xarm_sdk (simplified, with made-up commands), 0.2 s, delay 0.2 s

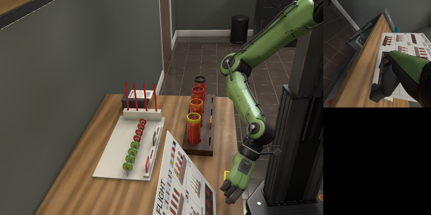R 361 -508 889, -17 -40 -90, 92 -39 -1, 33, tips 16 14 109, 16 80 110, 6 44 74, -10 40 66. Base. Camera 989 -709 1644, -84 1 -55, 5 100 -6
arm.set_servo_cartesian([360.7, -507.7, 888.6, -179.6, 25.7, 67.5])
arm.set_gripper_position(289)
arm.move_thumb(15.9, 13.9, 108.6)
arm.move_index(15.7, 79.7, 109.7)
arm.move_middle(6.1, 43.6, 74.4)
arm.move_ring(-9.8, 40.2, 66.1)
base.move(0.0, 0.0, 0.0)

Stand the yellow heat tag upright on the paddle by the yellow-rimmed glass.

arm.set_servo_cartesian([356.7, -507.3, 890.6, -180.0, 25.6, 67.3])
arm.set_gripper_position(291)
arm.move_thumb(15.9, 13.7, 108.6)
arm.move_index(15.7, 79.3, 109.8)
arm.move_middle(6.1, 43.9, 74.0)
arm.move_ring(-9.8, 40.2, 66.2)
base.move(-92.3, -3.0, 3.8)
